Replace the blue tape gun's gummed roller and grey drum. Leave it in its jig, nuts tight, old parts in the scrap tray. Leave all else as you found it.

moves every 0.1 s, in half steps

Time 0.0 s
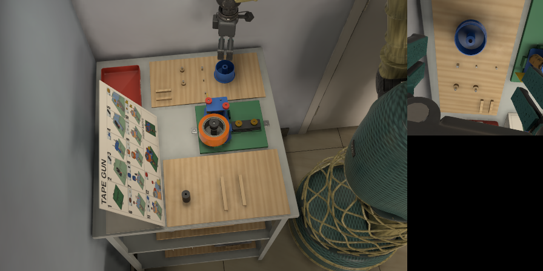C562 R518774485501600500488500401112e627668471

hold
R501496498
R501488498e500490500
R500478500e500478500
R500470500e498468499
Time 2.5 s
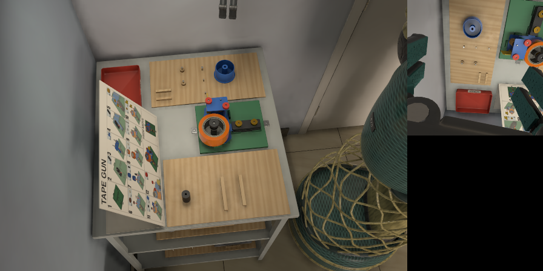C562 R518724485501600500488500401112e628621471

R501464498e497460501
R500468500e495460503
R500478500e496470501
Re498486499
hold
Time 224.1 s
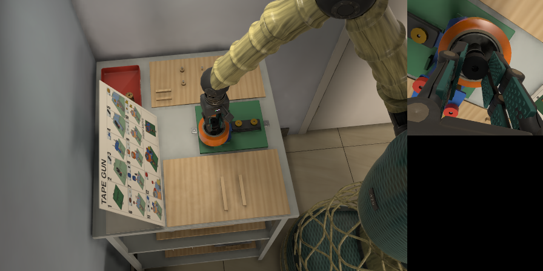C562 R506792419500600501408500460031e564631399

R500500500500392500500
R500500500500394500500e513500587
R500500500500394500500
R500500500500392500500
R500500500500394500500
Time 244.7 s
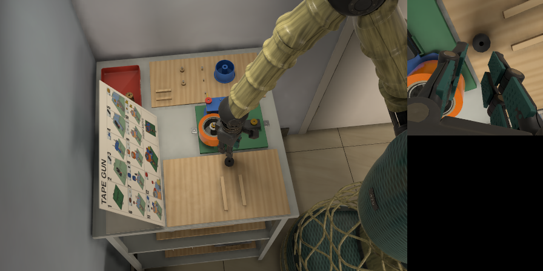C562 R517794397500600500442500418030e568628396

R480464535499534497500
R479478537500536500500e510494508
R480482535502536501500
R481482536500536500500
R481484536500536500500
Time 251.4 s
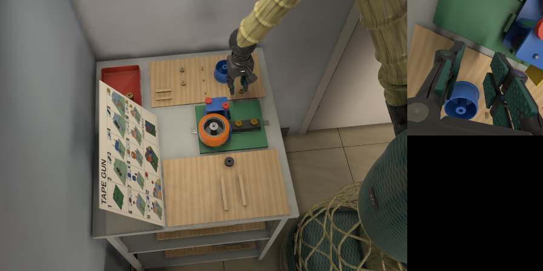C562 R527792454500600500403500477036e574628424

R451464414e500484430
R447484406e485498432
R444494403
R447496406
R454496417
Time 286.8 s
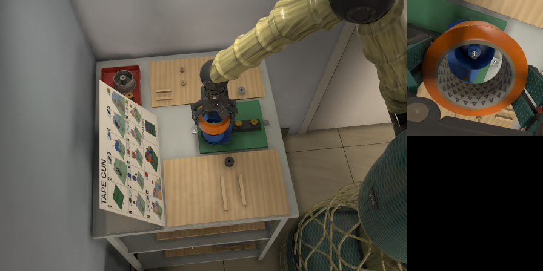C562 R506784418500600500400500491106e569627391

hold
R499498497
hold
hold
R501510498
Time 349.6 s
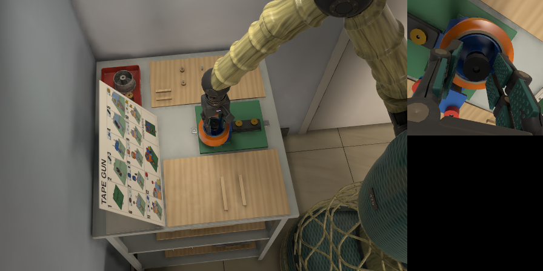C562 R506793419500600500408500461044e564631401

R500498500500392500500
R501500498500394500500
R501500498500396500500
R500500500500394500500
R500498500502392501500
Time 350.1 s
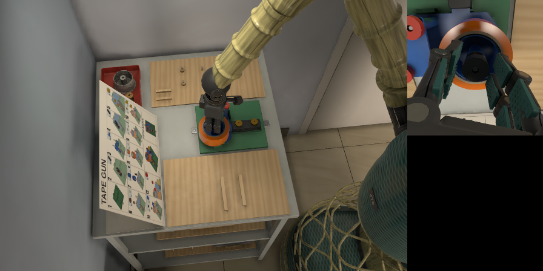C562 R506793419500600500487500401044e568632422

R500498500502394501500e515516581
R501500498500396500500
R500500500500394500500
R500500500500394500500
R501500498502394501500
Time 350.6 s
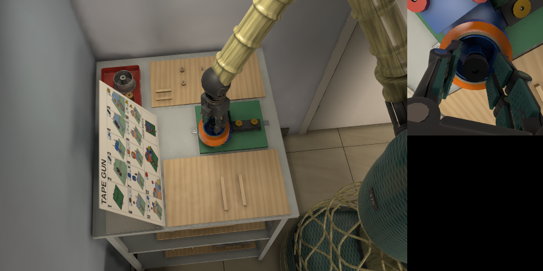C562 R506793419500600500578500437044e572638446

R501500498502394501500
R501498498500400500500
R500498500500428500500e510534563
R500500500500462500500
R501500498500486500500
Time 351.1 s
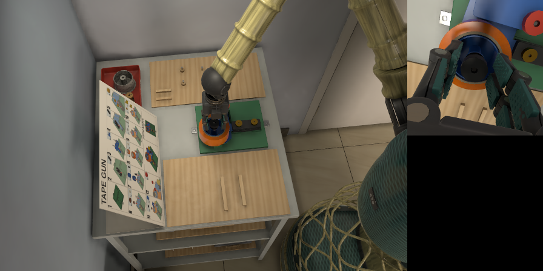C562 R506793419500600500600500507044e575646463

R501500496500496500500
R501498498
R500500500500500500478
R500500500
hold
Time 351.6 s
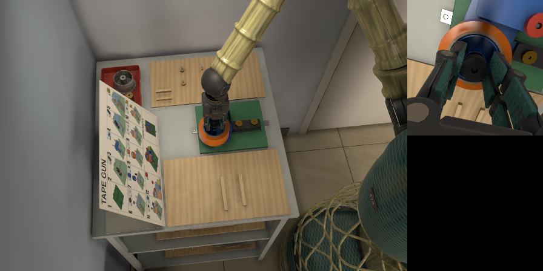C562 R506793419500600500600500509031e575647463

hold
hold
hold
R503498499500544500500
R503498499500588500500
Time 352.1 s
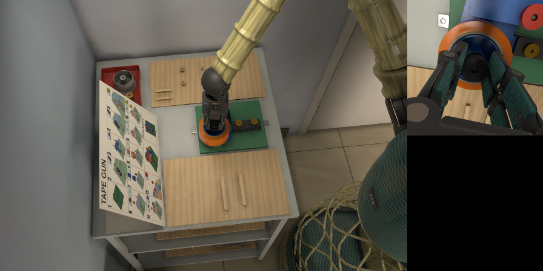C562 R506793419500600500599500487031e574645460

R501500498500604500500
R501500498501604498500e485464419
R501500498501604498500
R500500500501602498500
R500500500501602498500
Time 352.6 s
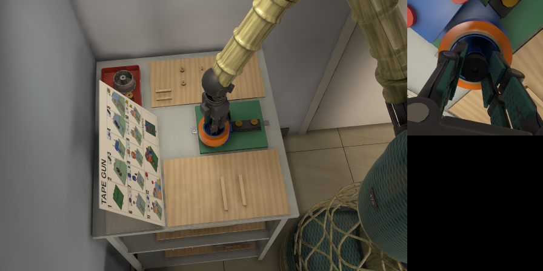C562 R506793419500600500544500410031e570635437

R500500500500604500500
R500500500500604500500
R500500500498604499500
R500500500498604499500e488494435
R499502502500604500500
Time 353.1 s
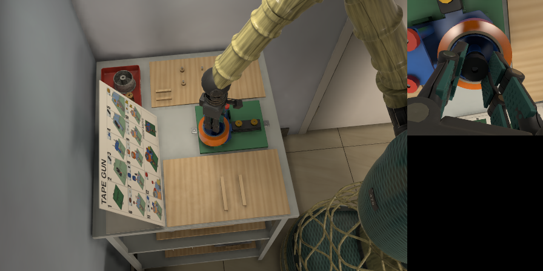C562 R506793419500600500450500413031e567631417

R501502503500606500500
R502502501500602500500
R503502503501574498500
R504502501501544498500
hold
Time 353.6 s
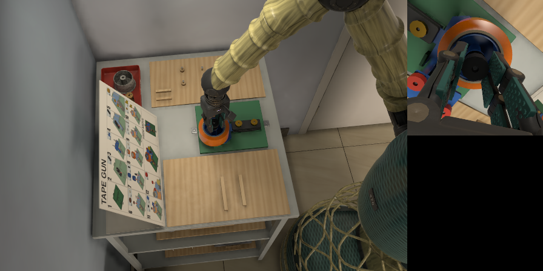C562 R506793419500600500409500459031e564631402

R502502501500510500500
hold
hold
R504502501500534500500
R504502501500560500500
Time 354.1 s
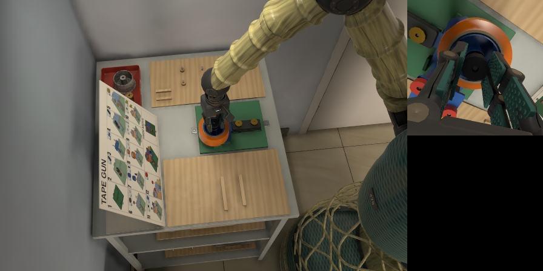C562 R506793419500600500404500474031e564631400

R502502501500554500500
R504502501500538500500e496504482
hold
R504502499500510500500
hold
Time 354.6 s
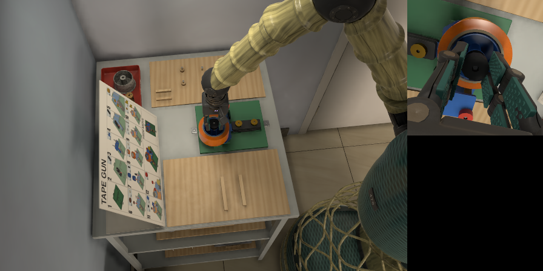C562 R506793419499600500400499496031e563632395

hold
R503502499501528498500
R503502499499554497500
R502502501500550500500
R504502501500534500500
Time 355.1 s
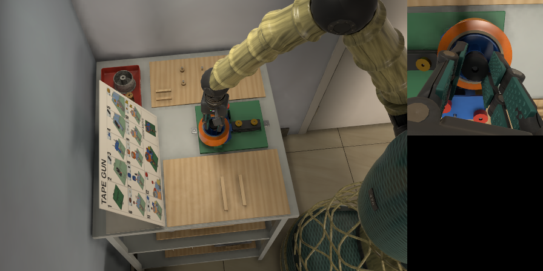C562 R506793419500600500403500525031e562633389

R504502501500520500500
hold
hold
R502502501500504500512
hold
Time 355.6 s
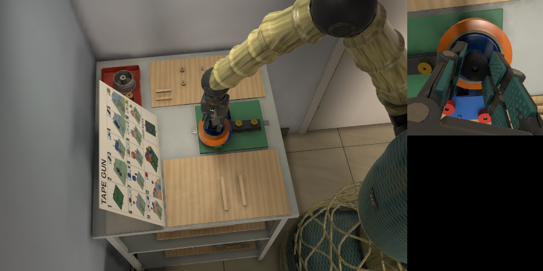C562 R506793419499600500405500530039e562633388

hold
hold
R501490498
R503476499
R501454496
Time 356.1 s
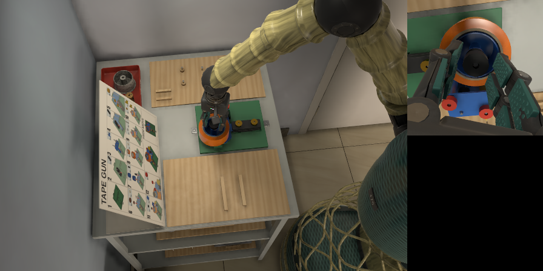C562 R506790419500600500405500531043e563632387

R501432492
R499418478
R500414458
R498424444501500498540
R498438444501500498540
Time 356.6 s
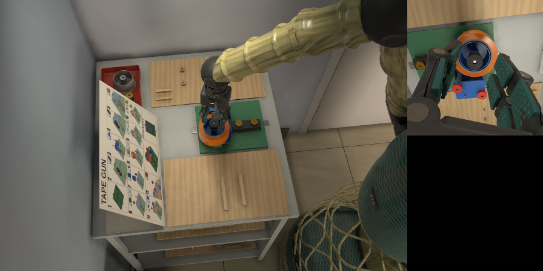C562 R506769409500600501405499531055e579624374

R496456454501498498540
R498472470498500499540
R499486483498500499525
hold
hold
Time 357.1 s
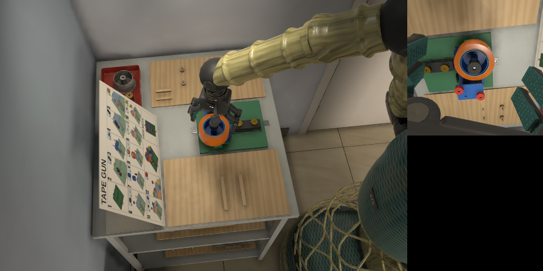C562 R505764403500600500405500531112e584622367

R500500500
hold
hold
hold
hold
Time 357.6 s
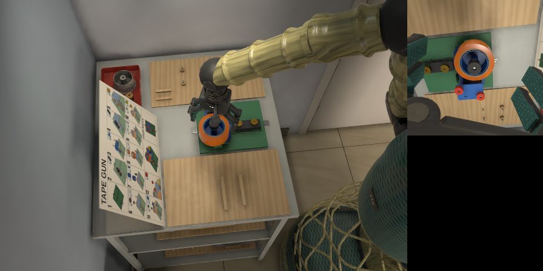C562 R505764403500600500405500531112e584622367

hold
hold
hold
hold
hold
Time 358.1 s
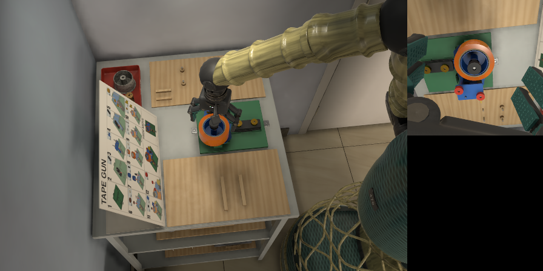C562 R505764403500600500405500531112e584622367

done
